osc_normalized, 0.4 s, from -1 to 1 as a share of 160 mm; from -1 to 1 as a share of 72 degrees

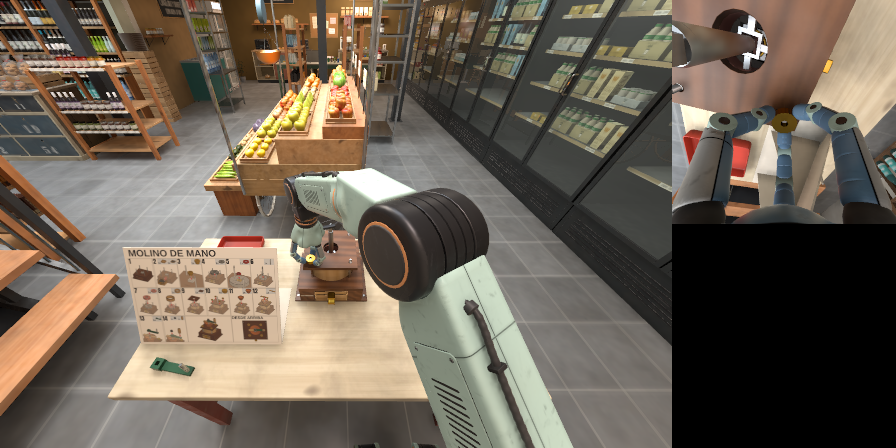R 513 288 177, 0 1 -100, -97 23 0, 25, tips 0 -20 146, 19 9 147, -18 11 146. Base. Head 0 41. Camera 59 210 717, 75 0 -66, 0 -100 0

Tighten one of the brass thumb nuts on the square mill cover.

[-0.001, 0.003, 0.001, 0.000, 0.000, -0.671, 0.91, 0.000, 0.114, -0.074, -0.144, -0.076, -0.127, 0.142, -0.088, -0.126, 0.000, 0.000, 0.000, 0.000, 0.000]
